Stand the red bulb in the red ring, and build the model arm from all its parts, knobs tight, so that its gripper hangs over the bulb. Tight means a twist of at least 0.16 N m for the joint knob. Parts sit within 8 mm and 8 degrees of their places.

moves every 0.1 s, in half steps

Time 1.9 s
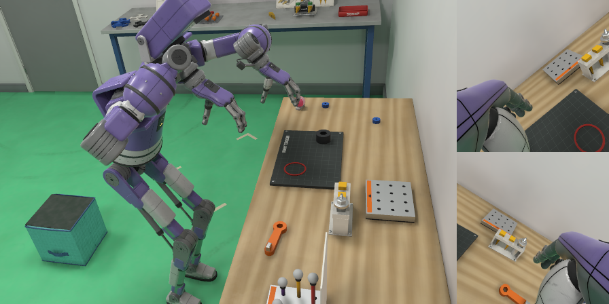C533 R481656521500600500594500465096t515488623i521606624m504606625r487607622e405644490 L525680592500600500406500535096t515512623i521394624m504394625r487393622e514649673

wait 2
Li501500500r500511501
Li502500500m501500500r500542494
Li502500500m502500500r502564467
Lr503551448
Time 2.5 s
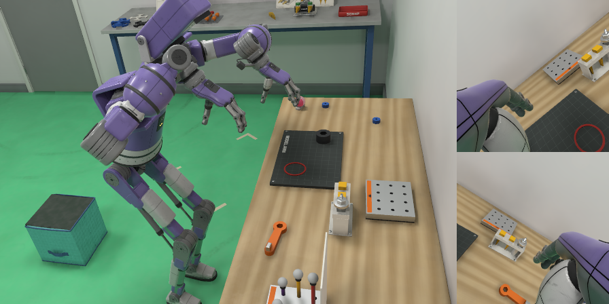C533 R481656521500600500594500465096t515488623i521606624m504606625r487607622e405644490 L526680592500600500406500535096t515512623i523395624m505394625r488437614e514649673

Lr502524455
Lr501503476
Lr500500492
Li501502501
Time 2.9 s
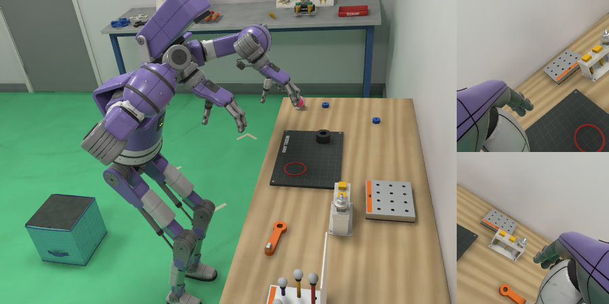C533 R481656521500600500594500465096t515488623i521606624m504606625r487607622e405644490 L526680592500600500406500535096t515512623i523394624m506394625r490460569e514649673

L503500507t500494501i501509501m500506500r500500498
L505502517t500489501i500514501m500512500
L511506537t500489501i500512500m500512500
L517510558500502500500t500488500i500510500m500512500
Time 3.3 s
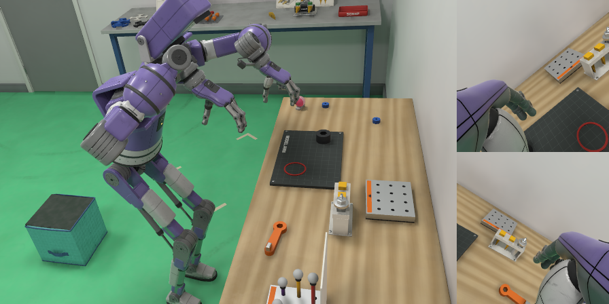C533 R481656521500600500594500465096t515488623i521606624m504606625r487607622e405644490 L527680595500600500406500535081t515502624i524408626m506404625r490460566e513650677

L524514580t500488500i500504500m500512500
L531516600t500494500i500505500m500505500
L535520611500502500500t500495500i500504500m500505500e445516609
L535522617t500494500i500503500e433512611
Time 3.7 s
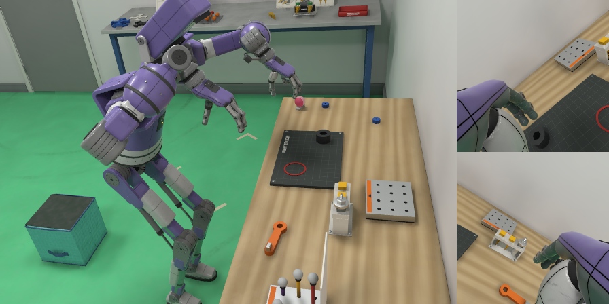C533 R481656521500600500594500465096t515488623i521606624m504606625r487607622e405644490 L533684615500600500407500536064t515493624i524415626m506414625r490460566e505654697

L534524615500502500500t501484499i499506500m500507499r500499498e424508603
L534524613500502500500t500497500i500502500m500502500r500499500
L534530613t500504500i500499500m500499500r500500501
L534532613500502502500i501498500
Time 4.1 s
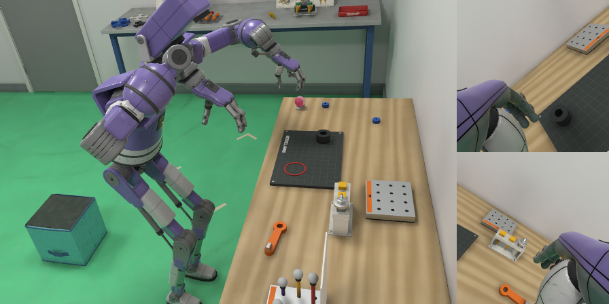C533 R481656521500600500594500465096t515488623i521606624m504606625r487607622e404643490 L540689638500600500407500538053t515486624i523418626m506418625r490459566e489656717

L535532611500502500500
L534534613
L533538609500502500500
L533544609
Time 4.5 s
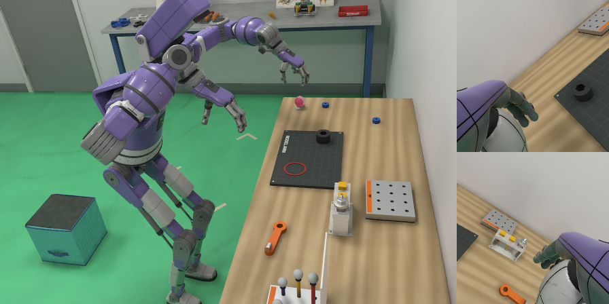C533 R481656521500600500594500465096t515488623i521606624m504606625r487607622e404643490 L547696661500600500408500539059t515490624i524417626m506416625r490460566e474655727

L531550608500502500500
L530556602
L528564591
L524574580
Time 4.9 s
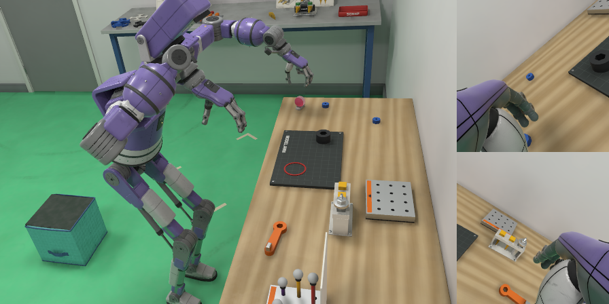C533 R481656521500600500594500465096t515488623i521606624m504606625r487607622e404643490 L553708683500600499408500540059t515490624i524417626m506416625r490460566e467654730

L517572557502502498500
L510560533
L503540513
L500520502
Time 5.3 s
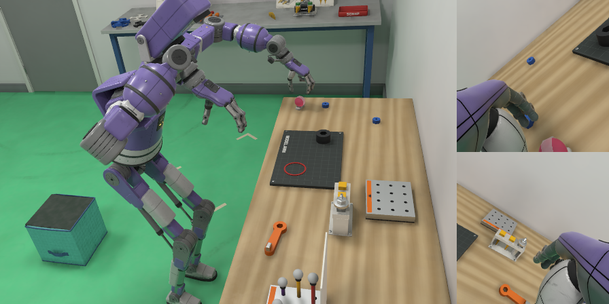C533 R481656521500600500594500465096t515488623i521606624m504606625r487607622e404643490 L556720691500600500409500541059t515490624i524417626m506416625r490460566e468655730

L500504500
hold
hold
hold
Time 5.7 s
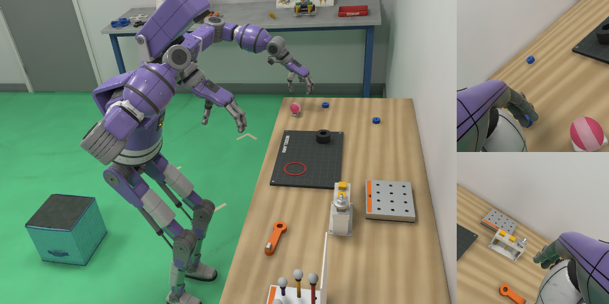C533 R481656521500600500594500465096t515488623i521606624m504606625r487607622e404643490 L556721691500600500409500541059t515490624i524417626m506416625r490460566e468655730

L498498498
L494496489500498500500
L488494477500496500500
L480492459500494500500e495502503
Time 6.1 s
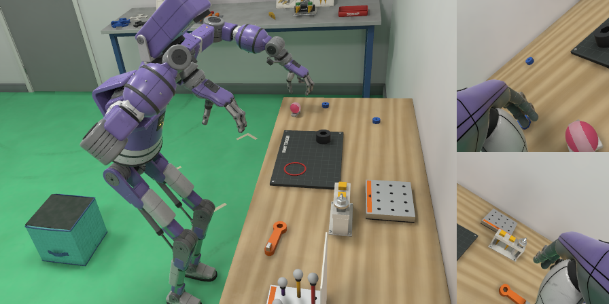C533 R481656521500600500594500465096t515488623i521606624m504606625r487607622e404643490 L554720688500600500408500539059t515490624i524417626m506416625r490460566e467655730

L470490445500494500500e495504503
L470498447500494500500e500504502
L477506461498494500500e504502501
L488510477
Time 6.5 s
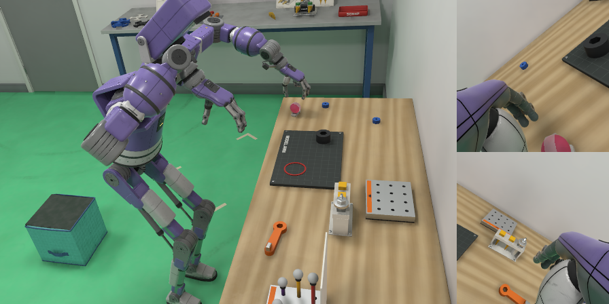C533 R481656521500600500594500465096t515488623i521606624m504606625r487607622e405644490 L549720678500600500406500535059t515490624i524417626m506416625r490460566e467655730

hold
hold
hold
L498512500
L498526500
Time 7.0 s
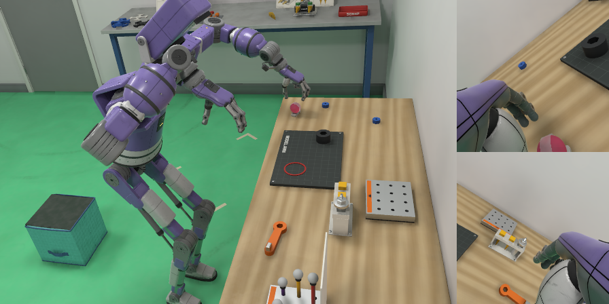C533 R481656521500600500594500465096t515488623i521606624m504606625r487607622e405644490 L549722678500600500406500535059t515490624i524417626m506416625r490460566e467655730

L498544500
L500552500t500496500i500503500m500503500
L500550500t500494500i500505500m500505500
L500540500t500494500
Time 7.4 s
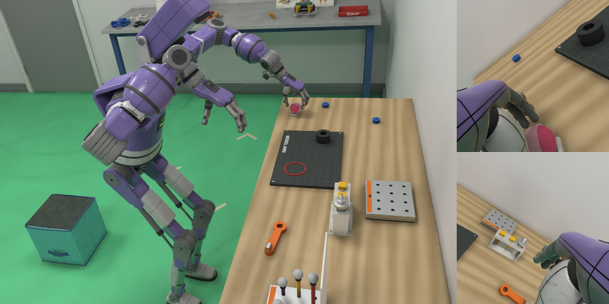C533 R481656521500600500594500465096t515488623i521606624m504606625r487607622e405644490 L549732678500600500406500535052t515486624i524420626m506419625r490460566e469657729

L500524500t500495500i500505500m500505500
Lt500496500i500505500m500505500
Lt500496500i500506500m500505500
Li500506500m500505500
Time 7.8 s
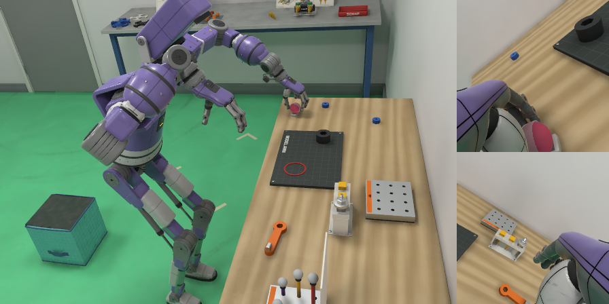C533 R481656521500600500594500465096t515488623i521606624m504606625r487607622e405644490 L549734678500600500406500535043t515483624i524425626m506425625r490460566e470658729

Lt500501500i499500500m501502500
Lt500494499i499503499m500502499r500500499
Lt501486498i499506499m500504499r500500497
Lt501481496i499509498m500506498
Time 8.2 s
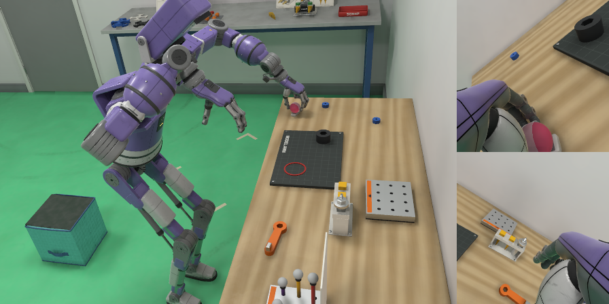C533 R481656521500600500594500465096t515488623i521606624m504606625r487607622e405644490 L549734678500600500406500535041t515482624i524426626m506426625r490460565e470658729

Lt501482497m500507498r500500497
Li499511498m500509498r500500497
L500498500t501483497
L500488500r500500497
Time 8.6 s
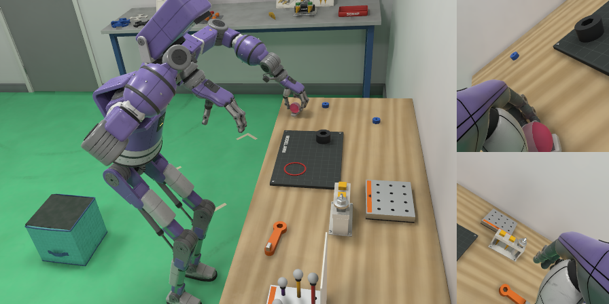C533 R481656521500600500594500465096t515488623i521606624m504606625r487607622e405644490 L549733678500600500406500535040t515482624i524427625m506426625r490460561e470658729

L500474500i499510498m500508498r500500497
L501456506502498500500
L502444513502496500500r500499497
L503436525500492500500
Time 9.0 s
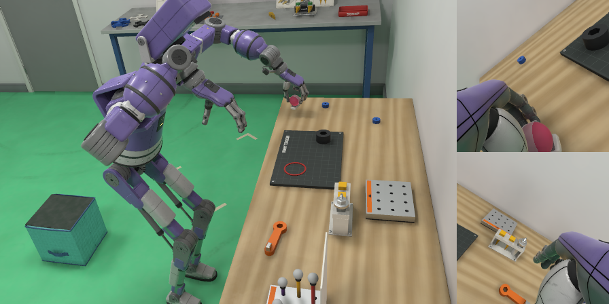C533 R481656521500600500594500465096t515488623i521606624m504606625r487607622e405644490 L549724680500600500406500533040t515482624i524427625m506426625r490459558e468656730

L503438535500490500500
L503456535500490502500r500499499
L503476527500492502500
L501492515500496500500
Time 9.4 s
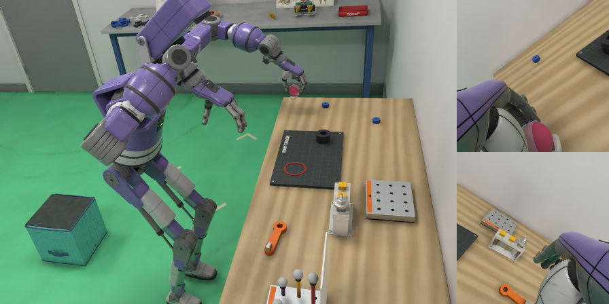C533 R481656521500600500594500465096t515488623i521606624m504606625r487607622e405644490 L549716686499600500404499527040t515482624i524427625m506426625r490458556e464653731

L501496506
hold
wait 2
B501497499
B501494499
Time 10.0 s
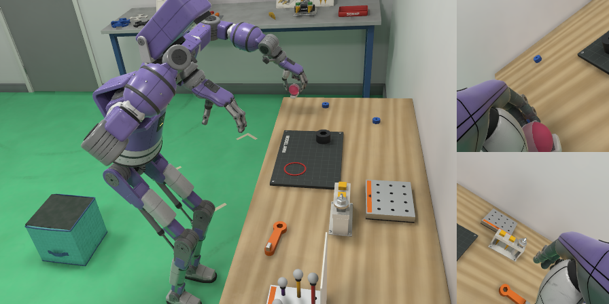C533 R481656521500600500594500465096t515488623i521606624m504606625r487607622e405644490 L549716686500600500404500527040t515482624i524427625m506426625r490458556e463653731

L500500498 B502490498
B503486497
B503483496
B504481496
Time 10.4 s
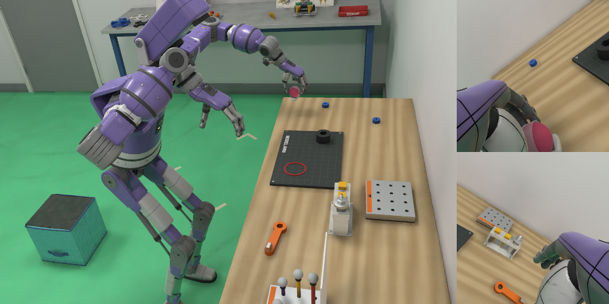C533 R479656515500600500593500464096t515488623i521606624m504606625r487607622e403644484 L549716680500600500404500528040t515482624i524427625m506426625r490458556e463653725

B504478495
B505474495
B505471494
B506469494
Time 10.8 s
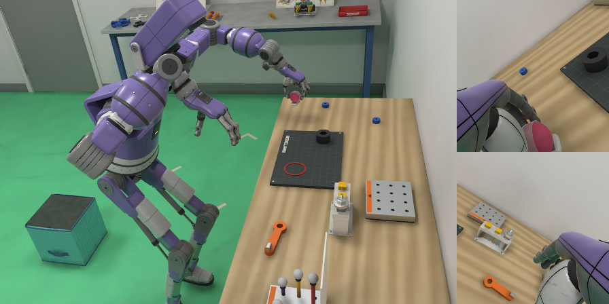C533 R476656504500600500593500463096t515488623i521606624m504606625r487607622e399644474 L548716667500600500404500529040t515482624i524427625m506426625r490458556e463653714

B507467493
B507466493
Lt502482497r500499499 B507463492
B507461492
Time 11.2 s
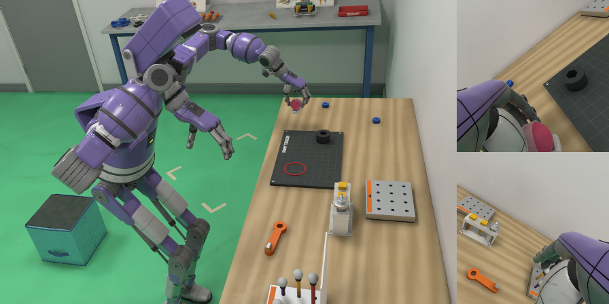C533 R471656488500600500592500461096t515488623i521606624m504606625r487607622e394644460 L547716650500600500405500531040t515482624i524427625m506426625r490458556e463653699

B508460491
B508461491
B508459491
B508459492
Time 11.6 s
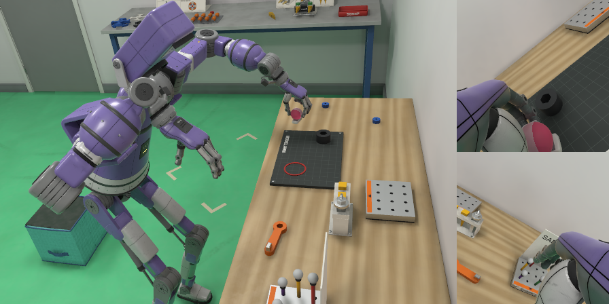C533 R466656472500600500591500459096t515488623i521606624m504606625r487607622e387644444 L545716632500600500406500533040t516482624i524427625m506426625r490457555e462653681

B508458492
B508459491
B508459491
B508460491
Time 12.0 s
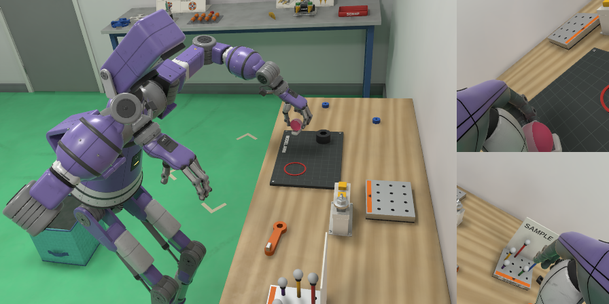C533 R458656451500600500590500456096t515488623i521606624m504606625r487607622e379644427 L542716609500600500407500536040t516482624i524427625m506426625r490457555e460653662

B507462492
B507463492
B507464493
B507466493
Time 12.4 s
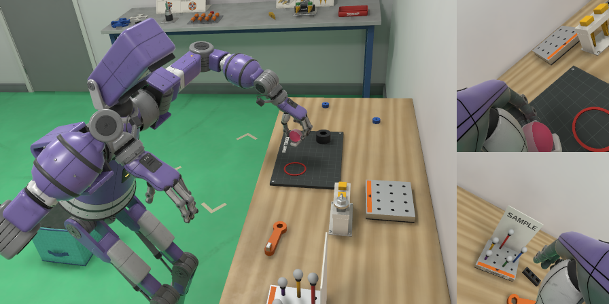C533 R451656434500600500589500454096t515488623i521606624m504606625r487607622e372644412 L539716590500600500408500538040t516482624i524427625m506426625r490457555e458653645

B506468493
B506471494
B505473494
B505475495
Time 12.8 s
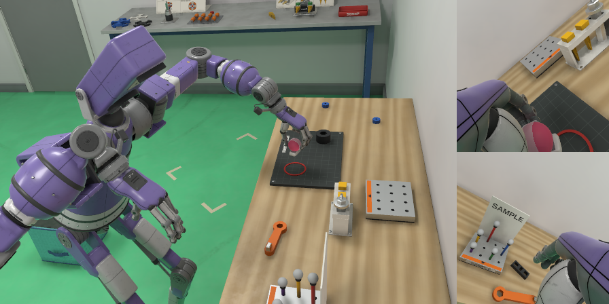C533 R446656421500600500588500452096t515488623i521606624m504606625r487607622e366644400 L536716575500600500408500540040t516482624i524427625m506426625r490457555e457653631

B504478495
B504482496
B503485497
B502489498
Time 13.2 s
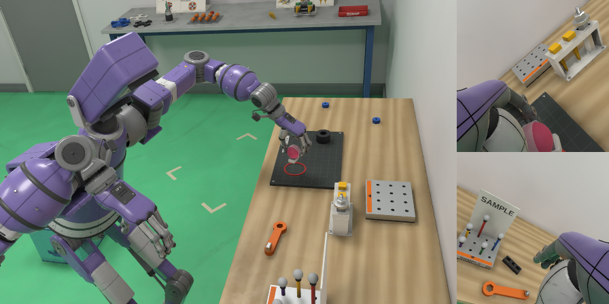C533 R442656412500600500587500451096t515488623i521606624m504606625r487607622e362644392 L534716565500600500409500541040t516482624i524427625m506426625r490457555e456653623

B502491498
hold
hold
hold
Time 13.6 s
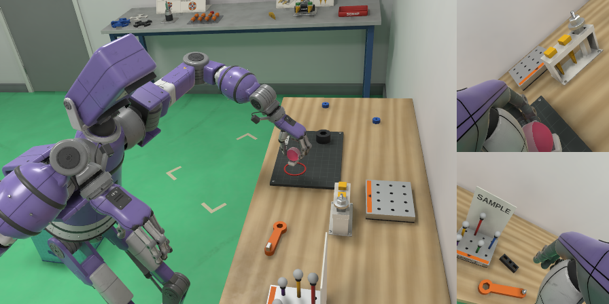C533 R441656409500600500587500451096t515488623i521606624m504606625r487607622e361644390 L534716562500600500409500541040t516482624i524427625m506426625r490457555e455653620

hold
hold
hold
hold
